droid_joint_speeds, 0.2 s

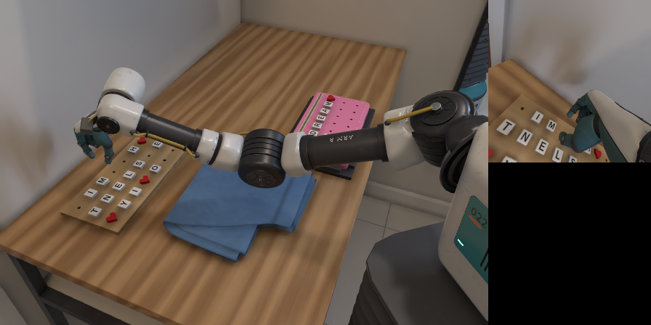R joints 61 31 57 6 -79 19, 633 -563 97, 0 -1 -100, 78 -62 0, 19, tips 15 23 125, 15 70 126, 7 44 74, -10 40 66, -22 39 60. Torso joints 259. Base. Camera 502 238 710, -21 -73 -65, -96 27 0

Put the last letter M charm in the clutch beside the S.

[0.00, 0.00, 0.01, 0.00, 0.00, 0.00, 0.80, 0.000, 0.000, 0.000, 0.000, 0.000, 0.000, 0.000, 0.000, 0.000, 0.000, 0.000, 0.000, 0.000, 0.000, 0.000, 0.000, 0.039, -0.022, 0.05]
